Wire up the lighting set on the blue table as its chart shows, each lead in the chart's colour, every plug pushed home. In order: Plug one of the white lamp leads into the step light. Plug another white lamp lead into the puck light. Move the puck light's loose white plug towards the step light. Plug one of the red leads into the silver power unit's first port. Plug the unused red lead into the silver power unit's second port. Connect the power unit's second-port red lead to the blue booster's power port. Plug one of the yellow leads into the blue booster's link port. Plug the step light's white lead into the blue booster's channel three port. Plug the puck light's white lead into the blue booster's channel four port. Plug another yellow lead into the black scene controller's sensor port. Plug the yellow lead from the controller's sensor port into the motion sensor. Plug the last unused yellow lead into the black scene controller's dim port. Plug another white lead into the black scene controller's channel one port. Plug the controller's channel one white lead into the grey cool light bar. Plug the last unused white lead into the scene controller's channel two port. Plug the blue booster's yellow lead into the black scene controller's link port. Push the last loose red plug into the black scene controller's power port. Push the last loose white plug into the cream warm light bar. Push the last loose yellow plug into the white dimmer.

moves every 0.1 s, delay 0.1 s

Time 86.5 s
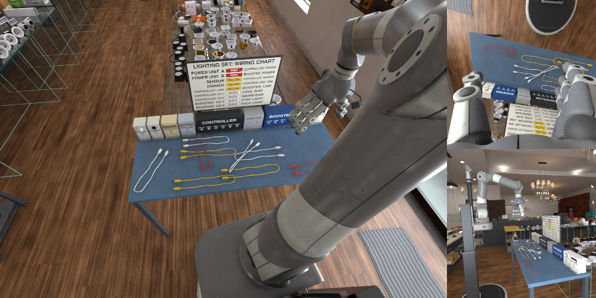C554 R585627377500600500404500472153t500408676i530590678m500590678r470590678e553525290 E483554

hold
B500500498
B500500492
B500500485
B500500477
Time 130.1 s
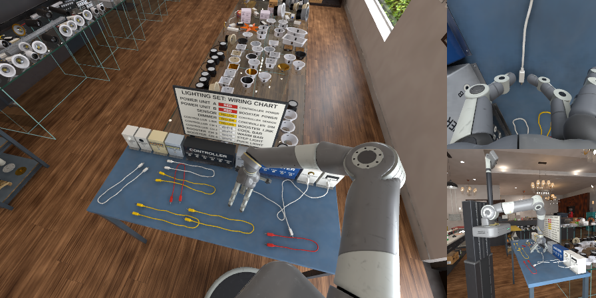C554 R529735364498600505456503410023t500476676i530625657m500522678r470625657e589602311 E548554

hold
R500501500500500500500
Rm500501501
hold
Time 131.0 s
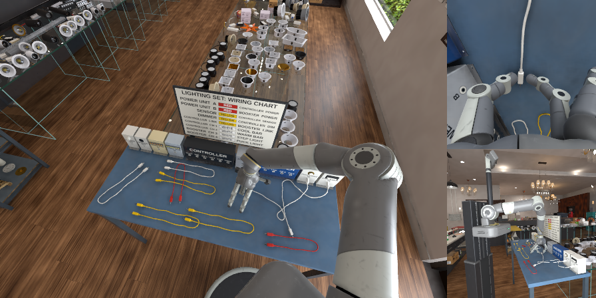C554 R529736364497600505456503410016t500480676i530625657m500519678r470625657e589603312 E548554

Rt500505500
Rt500505500m500496500
Rt500503499i500499501m500495499r500499501
Rt500511495i500496504m500482492r500496503
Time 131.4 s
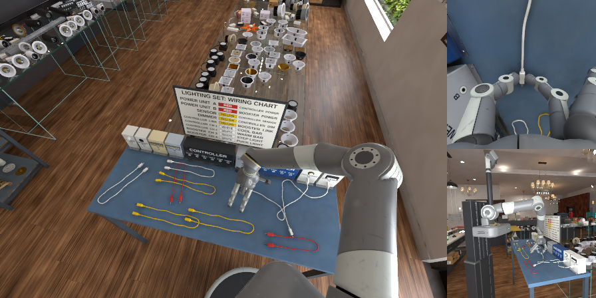C554 R529736364497600505456503410009t500484676i530625657m500517678r470625657e589603312 E548554

Rt500519490i500493506m500470484r500493506
Rt500521489i500491507m500467482r500492506
Rt500521489i500490508r500492506
Ri500493505r500492506
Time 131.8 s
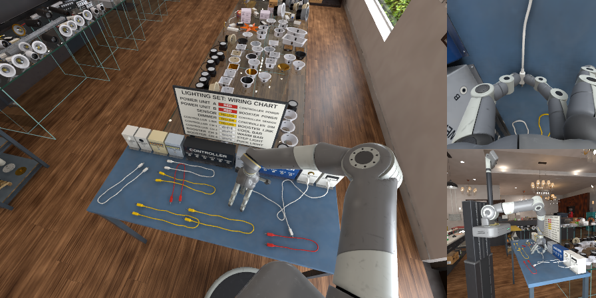C554 R529736364498600505456504410005t500486675i530612667m500514677r470616664e589603312 E548554

Rr500492505
Ri500498501r500492505
R500500499i500496502r500492505
R501494499i500495503r500492505e504498498
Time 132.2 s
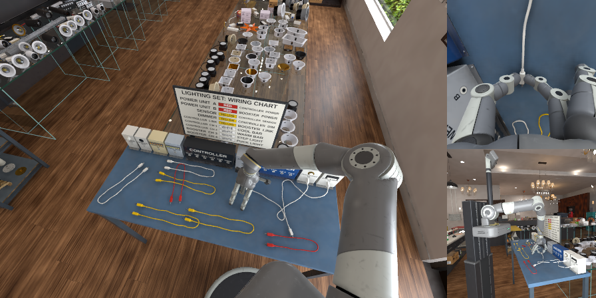C554 R529736364498600505456504410005t500486675i530608670m500514677r470607670e589603312 E548554

R503487498500502500500i500494503r500492505e506493496
R509480495500508500500i500494503r500492504e509485493
R515477491500514500500
R524480487500521500500i500495502
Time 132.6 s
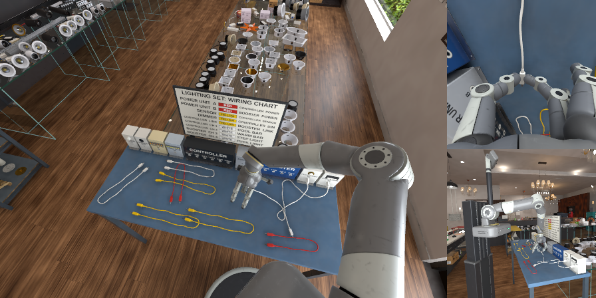C554 R533728361498600506446504416005t500486675i530601673m500514677r470597675e593597308 E548554

R532485483499528500500i500495502r500497501
R536488481499532500500i500495502e524484480
R537489480499533500500e527486477
R537489480500533500500
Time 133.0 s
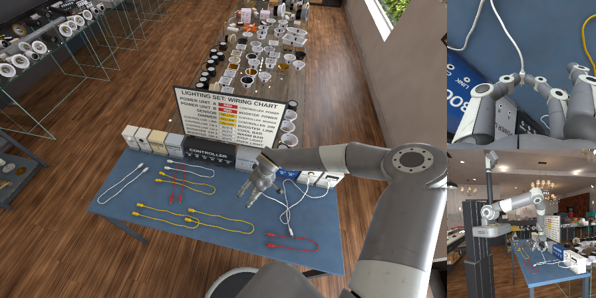C554 R548722353501600506413503450005t500486675i530596676m500514677r470595676e604589299 E548554

R537489480500533500500
R537490480499533500500
R537491480499533500500e521488475
R537494479499533500500e521491474
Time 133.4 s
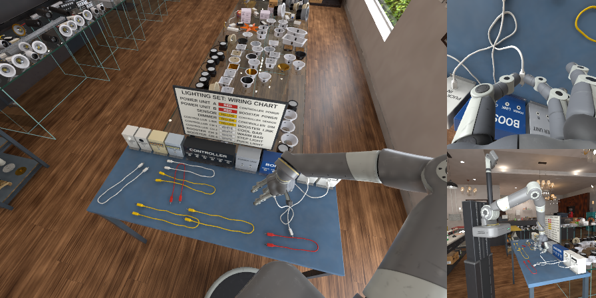C554 R565717344503600505400503500005t500486675i530595676m500514677r470595676e613582288 E548554

R537497478499534500500e519492475
R536502476500534500500e518495476
R536506475500533500500e517498477
R536509474499533500500e517501477
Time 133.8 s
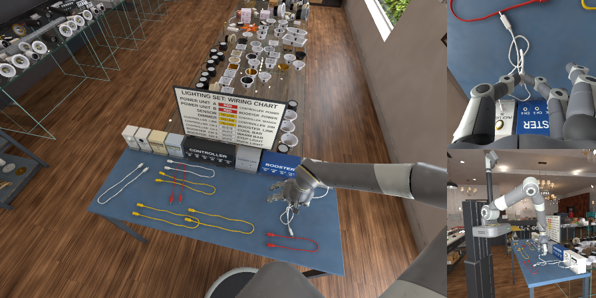C554 R582718334505600503414503550005t500486675i530595676m500514677r470595676e622579276 E548554

R535511474499533500500e517503477
R535511473500533500500e517504475
R535511474500533499500e516506476
R534512474499532500500
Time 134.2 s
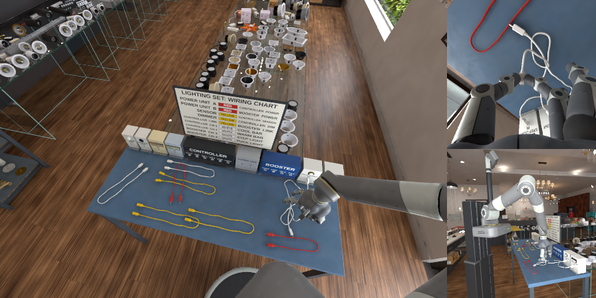C554 R598723322505600500451503587005t500486675i530595676m500514677r470595676e629581265 E548554

R532514476500529500500
R525519482500523500500
R518522487500517500500
R510520493500509499500
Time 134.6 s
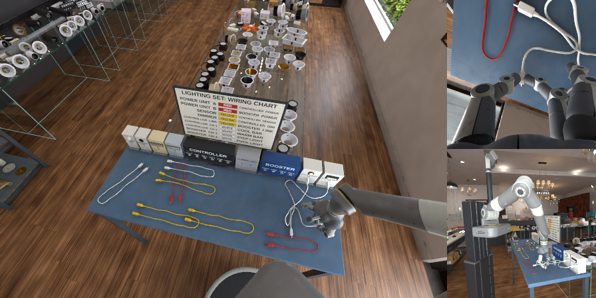C554 R609731313504600498486503599005t500486675i530595676m500514677r470595676e635586258 E548554

R503515497500503499500
R500508499
hold
hold
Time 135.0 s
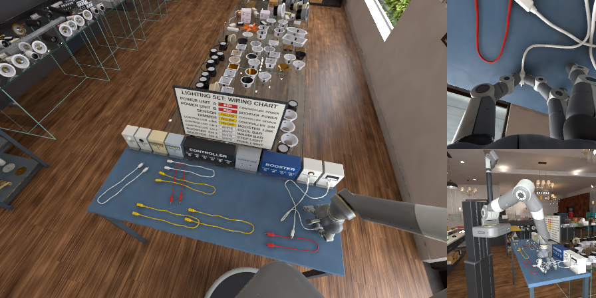C554 R610735312505600497489503599005t500486675i530595676m500514677r470595676e635589259 E548554

hold
Rt500511496m500483493
Rt500501500m500499500
Rt500498500m500501500
Rt500498500m500502500
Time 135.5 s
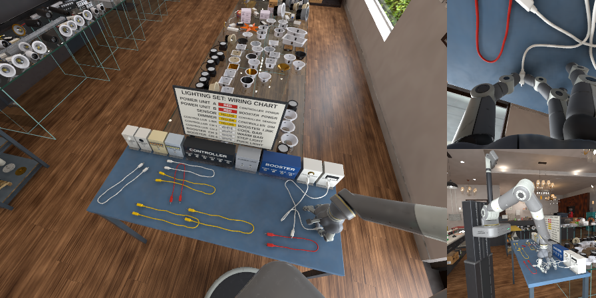C554 R610735312505600497488503599008t500485676i530595676m500516677r470595676e635589259 E548554

Rt500496499m500503499
Rt500493500i500508496m500505500r500509496
Ri500516491m500505501r500517491
Ri500517490m500503501r500517491
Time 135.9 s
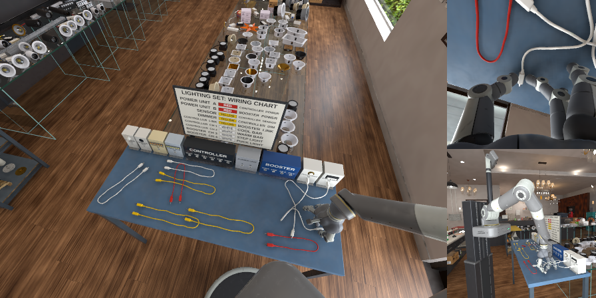C554 R610735312505600497488503599018t500479675i530602672m500520677r470602673e635589259 E548554

Rt500497501i500516490r500516489
Ri500512491r500514489
Ri500510492r500511491
Rt500499500i500508494
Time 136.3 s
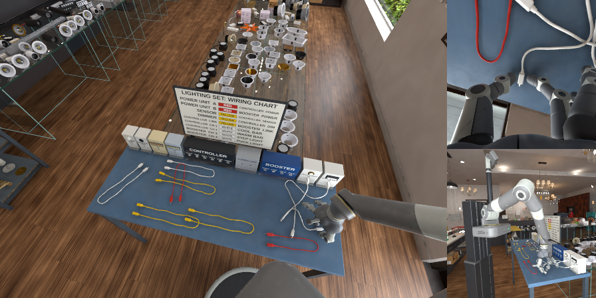C554 R610735312505600497488503599021t500477676i530619661m500521677r470621660e635589259 E548554

R500497500r500504497e502501496
R500491500e501495494
R497484499500496500500
R492479499500489500500
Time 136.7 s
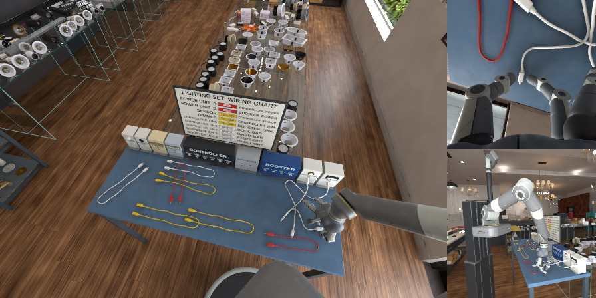C554 R609731312505600498486503599022t500476676i530625657m500521677r470625657e635586257 E548554

R486480499499481500500
R481486498499472500500
R476491497500466501500e491488507
R474495496500463500500e492491509
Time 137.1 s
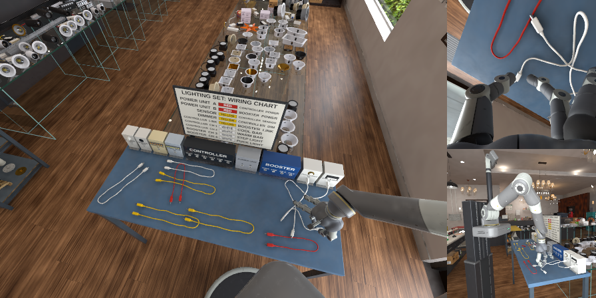C554 R601724311505600500448503585022t500476676i530625657m500521677r470625657e631578259 E548554

R473497496500461500500e490491513
R472497497500460500500e488491515
R473497497500461500500e486490515
R473497497499461500500e486491515
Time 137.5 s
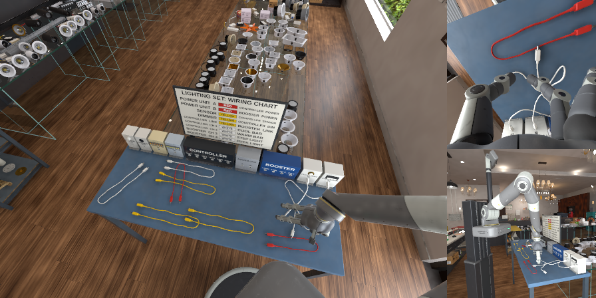C554 R589723310505600503408503539022t500476676i530625657m500521677r470625657e626574265 E548554

R473497498500461500500
R473497498500461500500
R474497497500461500500
R473497497500461500500
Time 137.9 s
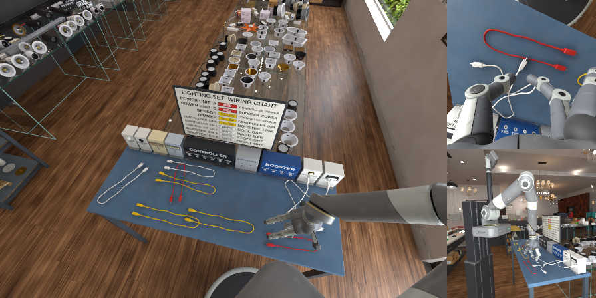C554 R577721309503600505403504478022t500476676i530625657m500521677r470625657e618570273 E548554

R473497496499461500500e483492516
R473497497499461500500
R472498496500461501500
R473498496500462501500
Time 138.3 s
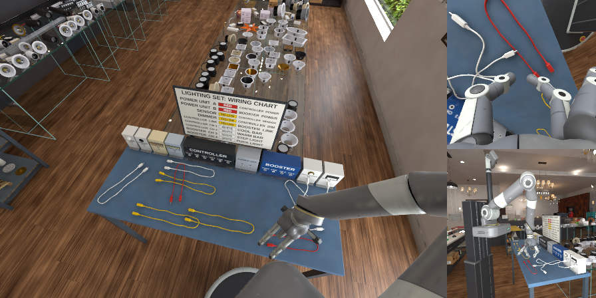C554 R564721307499600505434503425022t500476676i530625657m500521677r470625657e609566280 E548554

R476500496500466500500
R480504496500471500500
R486507498500480500500
R492508499500489501500
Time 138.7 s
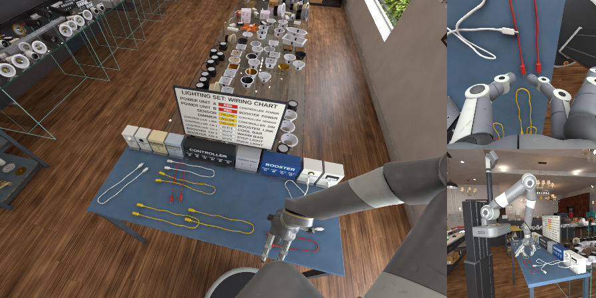C554 R556722306497600505472504404022t500476676i530625657m500521677r470625657e601566288 E548554

R497507499500495500500
R499503499500499500500
hold
hold
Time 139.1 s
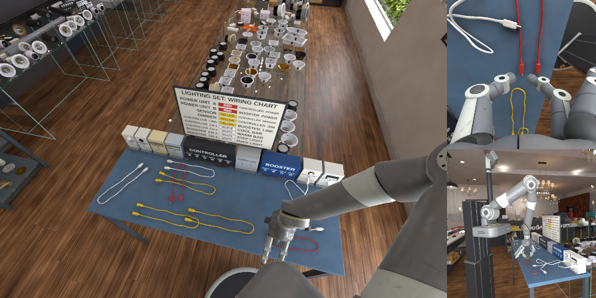C554 R554724306497600504477503403022t500476676i530625657m500521678r470625657e601567289 E548554

hold
R502507500500497500500e504507502
R504513500500494500500e505513505
R505515500500494500500e504514507
R504515501500494500500e503514507
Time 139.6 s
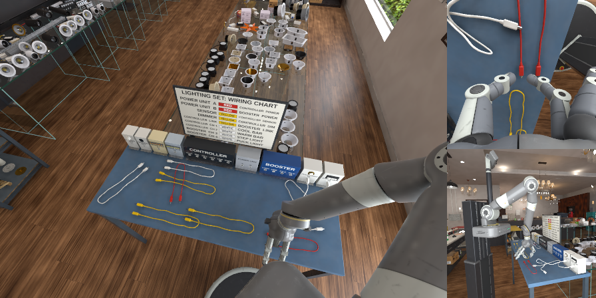C554 R555727306496600504483503402022t500476676i530625657m500521677r470625657e602572291 E548554

R502516500
R501516500
R500512500
R500507499
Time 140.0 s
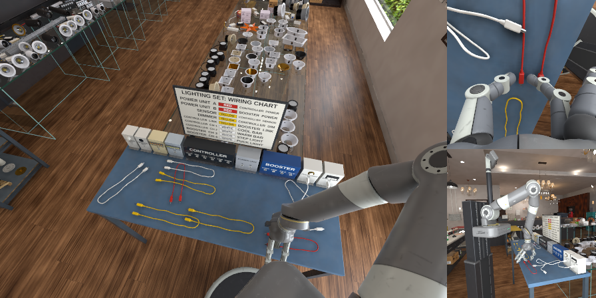C554 R556735306496600504487503401022t500476676i530625657m500521677r470625657e604579294 E548554

R500503500
R500501500m500501501
hold
Rm500502501
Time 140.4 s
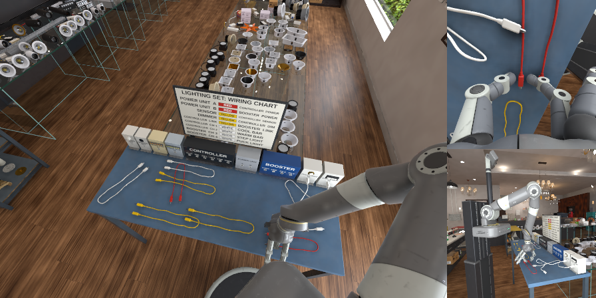C554 R556736306496600504486503401021t500476676i530625657m500521677r470625657e605579294 E548554

Rt500504500m500498501
Rt500505500m500497501
Rt500505500
Rt500505500m500496500
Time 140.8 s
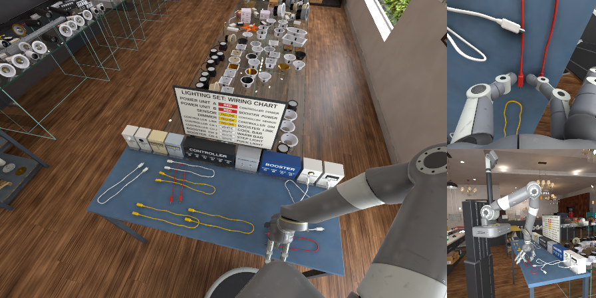C554 R556735306496600504486503401016t500480676i530625657m500519678r470625657e604579294 E548554

Rt500505500m500495500
Rt500505500
Rt500505500m500496500
Rt500504498m500494498
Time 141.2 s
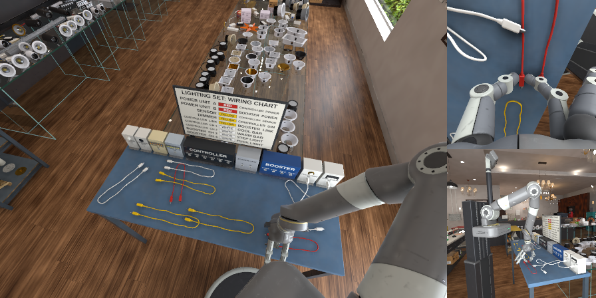C554 R556735306496600504486503401009t500484676i530625657m500516678r470625657e604579294 E548554

Rt500512495i500497503m500481492r500496503
Rt500520490i500493506m500469484r500493506
Rt500522489i500491507m500467482r500493506
Rt500522489i500490508m500467482r500492506
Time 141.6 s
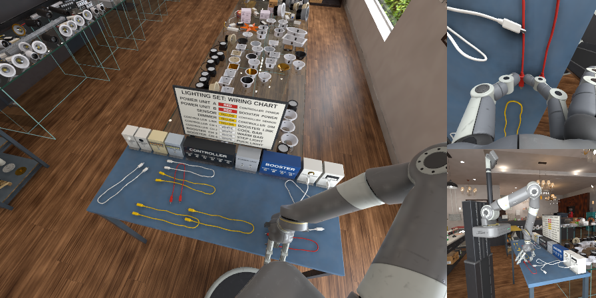C554 R556736306496600504487503401005t500485675i530617664m500514677r470619662e605579294 E548554

Ri500493505r500492506
Ri500496502r500492506
Ri500498501r500492505
R500500500r500492505
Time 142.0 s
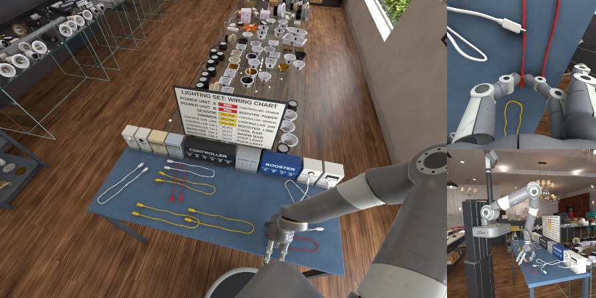C554 R556736306496600504487504401005t500485675i530605672m500514677r470610669e605579294 E548554

R500494500
R500486500i500504497r500493504
R499475501500501500500
R498468503499503500500e487465487
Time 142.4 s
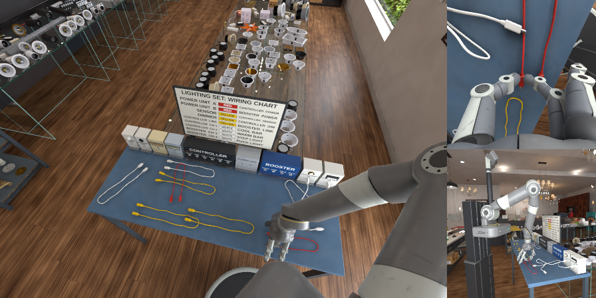C554 R556729306496600504486504401005t500485675i530602674m500514677r470601674e602572291 E548554

R496469510497507500500r500496502e492472486
R492472515495510501500e500483487
R489478522494516502500e504495493
R486484530492522503500e503504501
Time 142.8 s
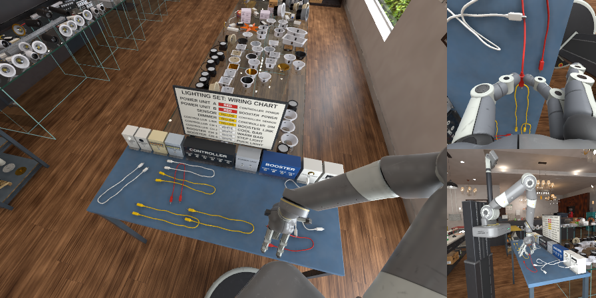C554 R553717313495600499469497405005t500485675i530602674m500514677r470598675e601564286 E548554

R482488534491524505500e504511506
R481489535492525506500r500498500e507516507
R483492534492526506500e510521508
R484496534493525507500r500498501
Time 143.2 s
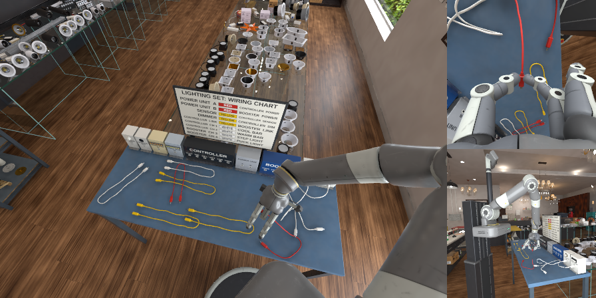C554 R545712328485598489436482425005t500485675i530602674m500513677r470596676e603570290 E548554

R484499534494525507500
R484501533494526508500
R483503533495526509500
R484505533497525509500
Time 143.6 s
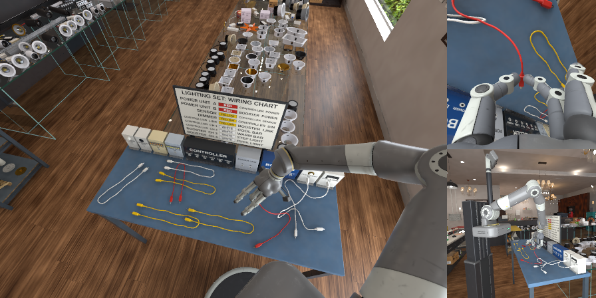C554 R537712343469594489415467458005t500485675i530602674m500513677r470595676e606581294 E548554

R484508533498525509500
R484512532499525509500
R484515532500525510500
R484516531500525510500
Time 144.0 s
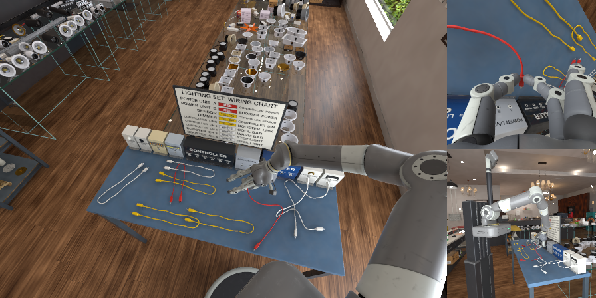C554 R529717358454589501411454494005t500485675i530602674m500513677r470595676e608593297 E548554

R486517528501523509500
R489518524502518507500
R493516516503512504500
R497512510502507502500
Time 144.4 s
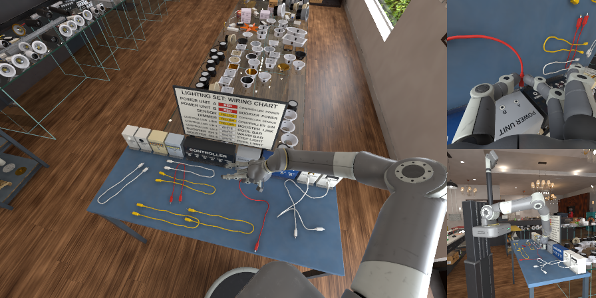C554 R524724369447584515418445518005t500485675i530602674m500513677r470595676e608602300 E548554

R498507504501503501500
hold
hold
R500500499501500500500i500506497r500504498
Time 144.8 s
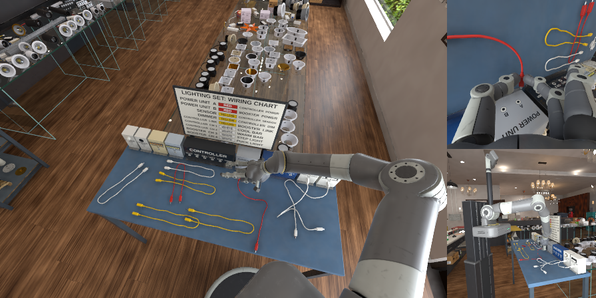C554 R524726370447583517419444520005t500485675i530602674m500513677r470595676e607603301 E548554

Rr500514492
Ri500505497
Ri500508494r500514492
Ri500509494r500513491
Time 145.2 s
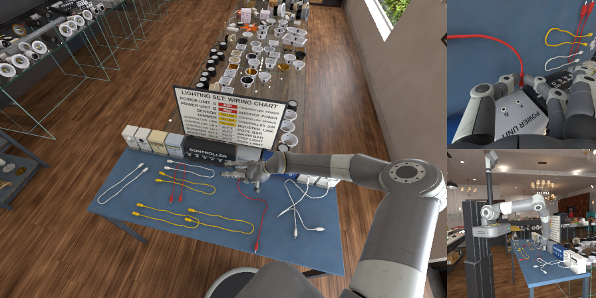C554 R524726370447583518419444519005t500485675i530609669m500513677r470609669e607603300 E548554

Ri500505496r500513491
Ri500505496r500511491
Ri500505496r500509492
hold
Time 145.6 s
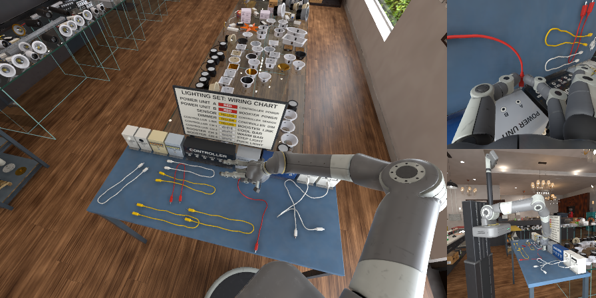C554 R524726370447583518419444519005t500485675i530610669m500513677r470623658e607603300 E548554

hold
R503502510i500507494
R505504520500499500500i500507494
R506506523
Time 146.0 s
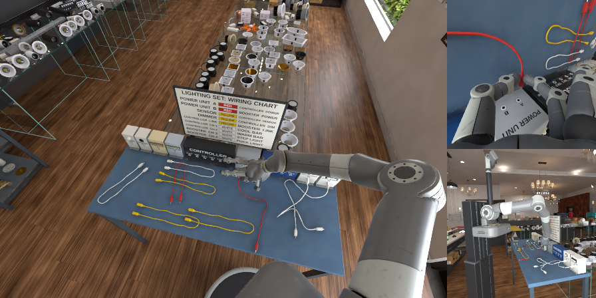C554 R525727375447583518419444519005t500485675i530612667m500513677r470626656e607607301 E548554

R506505522501499501500i500507494
R504502516i500507494
R503501510
R501500507
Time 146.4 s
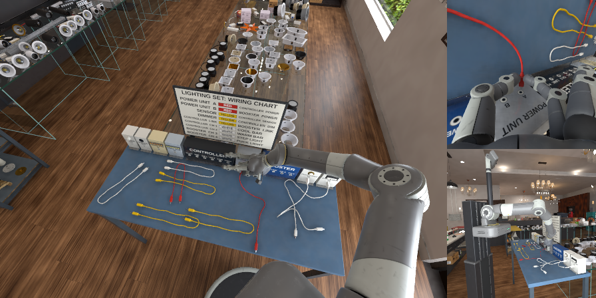C554 R527728382446582517420443517005t500485675i530613666m500513677r470626655e606613303 E548554

R501500505
R501499503
R501499503
R501500504
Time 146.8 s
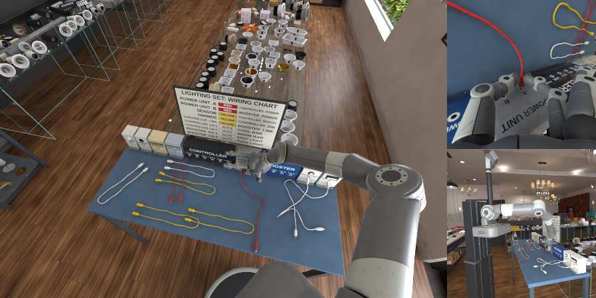C554 R527728384446582518420443517005t500485675i530614666m500513677r470626655e606613303 E548554

R501500506501500499500
hold
R501499504
hold
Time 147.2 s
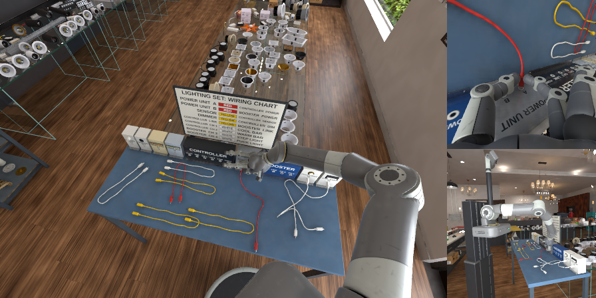C554 R527728385446583518419444517005t500485675i530614666m500513677r470626655e605613304 E548554

hold
R502499506
R503500507501501500500
R503500509502501500500
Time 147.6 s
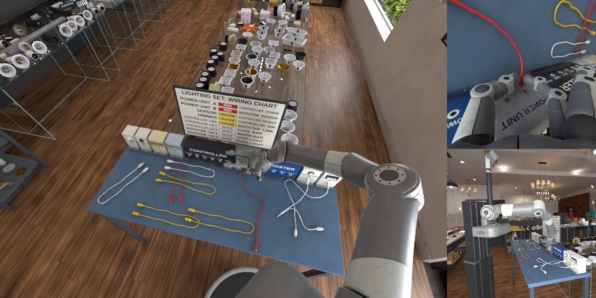C554 R528728385446582518419444517005t500485675i530614666m500513677r470626655e605614304 E548554

R503500510
R504499510
R504499510
hold
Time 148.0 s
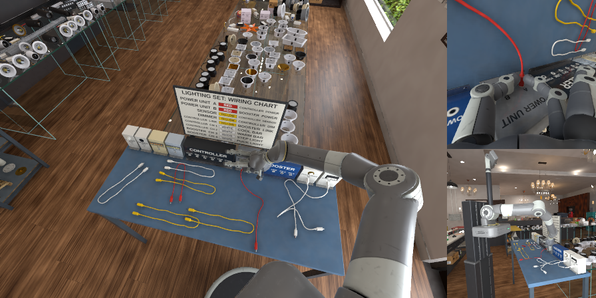C554 R528728386446582518419443517005t500485675i530614666m500514677r470626655e605614304 E548554

hold
R502500504
R501500502500500500500
R501500502
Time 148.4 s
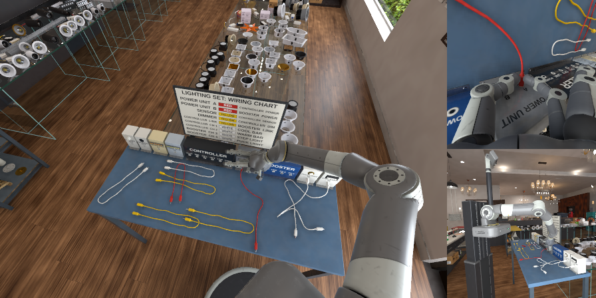C554 R528728386446582518419443517005t500485675i530614666m500513677r470626655e605614304 E548554

R501500502
R500500502
hold
R501500502500500500500t500517493i500506496m500475488
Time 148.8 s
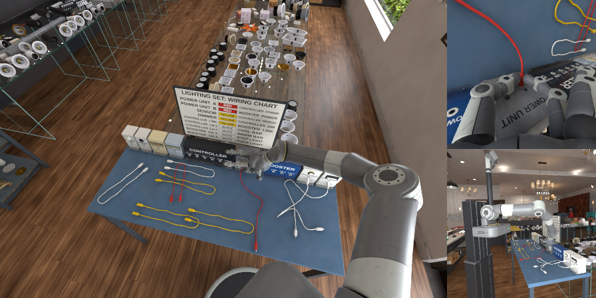C554 R528728386446582518419443517005t500485675i530614666m500513677r470626655e605614304 E548554

R501500501t500506498i500502499m500491497
R500500500t500499500i500499501m500501500
Rt500498500m500502500
Rt500497500m500503500
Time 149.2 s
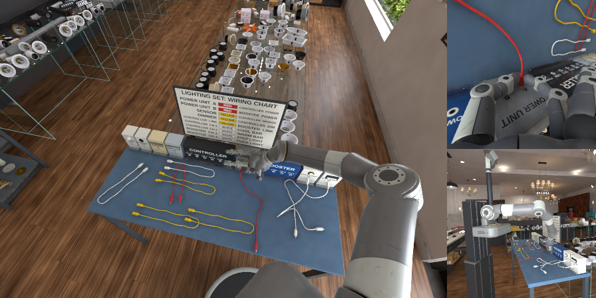C554 R528728386446582518419443517009t500483676i530615665m500516677r470626655e605614304 E548554

Rt500496500m500503500
R500500499t500493500i500505496m500506500r500499501
R502496495i500507494m500504500
R503492489t500496500i500510492
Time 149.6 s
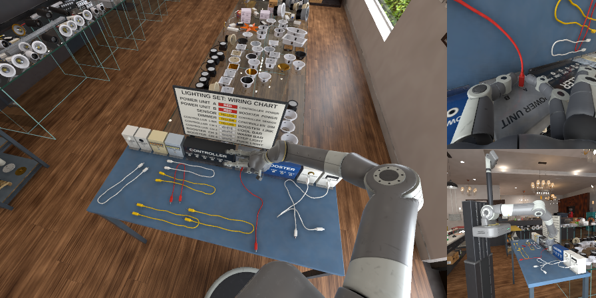C554 R528728385446582518419444517020t500478676i530615665m500521677r470625656e606613303 E548554

R501488479500503500500i500509492
R498485472499506499500i500508493
R490488473499512497500m500501501
R482492477498517496500
